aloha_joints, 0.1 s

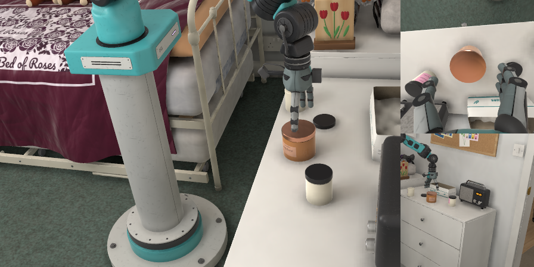R joints 22 65 62 8 51 -119, 600 -271 114, 0 -9 -100, 0 100 -9, 104, tips 0 -60 122, 19 58 123, 0 59 123, -19 59 123. Camera 802 -1330 825, -33 76 -56, 94 31 -14
[0.392, 1.127, 1.080, 0.131, 0.891, -2.071, 0.98, 0.000, -0.060, 0.122, 0.019, 0.058, 0.123, 0.000, 0.059, 0.123, -0.019, 0.059, 0.123]

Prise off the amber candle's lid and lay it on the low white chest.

[0.398, 1.127, 1.080, 0.138, 0.889, -2.082, 0.98, 0.000, -0.060, 0.122, 0.019, 0.058, 0.123, 0.000, 0.059, 0.123, -0.019, 0.059, 0.123]
